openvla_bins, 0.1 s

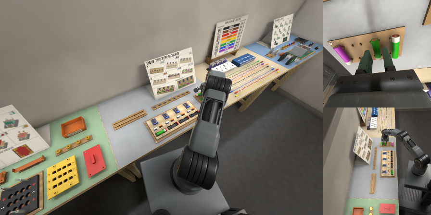R 335 -93 953, 0 60 80, -51 -69 51, 29. Base. Head -19 53. Camera 746, 0 -61 -80

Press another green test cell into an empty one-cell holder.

128 130 131 128 128 128 78 128 128 128 128 128
